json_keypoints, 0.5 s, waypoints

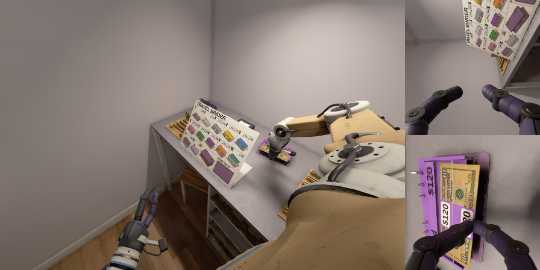R 272 -741 48, 13 -52 -84, -20 82 -54, 0, tips 0 -6 146, 0 6 147. L 368 -105 229, 66 -75 0, 0 0 -100, 24, tips 0 20 146, 0 -20 146. Base. Head -40 39. Camera 79 -59 668, 59 -50 -63, -65 -76 0
{"right": {"points": [257.0, -678.5, 149.0, 274.1, -749.4, 53.2, 270.1, -733.1, 42.5], "thumb": [0.0, -5.6, 146.0], "index": [0.0, 6.1, 146.6]}, "left": {"points": [289.2, -15.2, 229.2, 368.2, -105.5, 207.3, 368.2, -105.5, 251.2], "thumb": [0.0, 20.5, 146.1], "index": [0.0, -20.0, 146.4]}, "base": [0.0, 0.0, 0.000], "head": [-0.701, 0.681]}

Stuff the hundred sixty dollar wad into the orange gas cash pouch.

{"right": {"points": [259.5, -690.9, 149.7, 276.8, -762.1, 54.1, 272.7, -745.4, 43.1], "thumb": [0.0, 26.8, 123.6], "index": [0.0, -38.2, 111.3]}, "left": {"points": [289.3, -15.3, 229.2, 368.3, -105.6, 207.2, 368.2, -105.6, 251.2], "index": [0.0, -20.4, 146.5]}, "base": [-0.1, 0.0, 0.000], "head": [-0.699, 0.681]}
